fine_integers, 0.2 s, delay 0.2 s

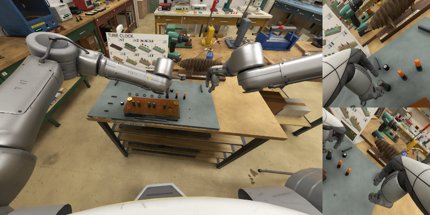R 567 -282 167, 0 0 -100, 100 -1 0, 10, tips 15 32 134, 17 70 135, 7 47 80, -11 43 71. L 659 -83 86, 0 0 -100, -98 17 0, 16, tips 15 -29 134, 16 -75 136, 7 -47 80, -11 -43 71. Base. Head -4 50. Camera 133 -8 548, 64 -4 -77, -7 -100 0
56681,-28156,16736,-22276,-22081,-20,1045,1544,3156,13407,1660,6978,13512,650,4663,8012,-1076,4323,7103,65937,-8293,8558,20186,-24056,-16,1590,1496,-2873,13420,1645,-7481,13575,714,-4686,7973,-1109,-4344,7098,0,0,0,-708,8685

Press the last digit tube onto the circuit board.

56684,-28153,16726,-22277,-22080,-15,1075,1521,3128,13424,1626,7015,13515,638,4661,8045,-1121,4319,7123,66006,-8270,6577,20185,-24065,-14,1596,1470,-2808,13420,1636,-7470,13609,706,-4701,7972,-1111,-4343,7107,0,3,0,-699,8683
